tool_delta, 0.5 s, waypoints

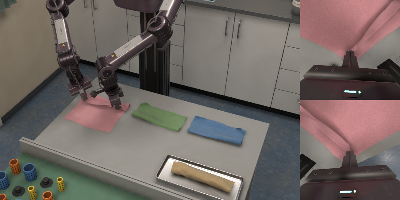R -345 1202 1547, 12 96 25, -88 21 -42, 2. L -176 1199 1471, 11 96 25, -25 -22 94, 2. Base. Camera 2069, -1 62 78, 100 1 0

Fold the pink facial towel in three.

R501501503501499503498 L501499503500500498501 B500500500
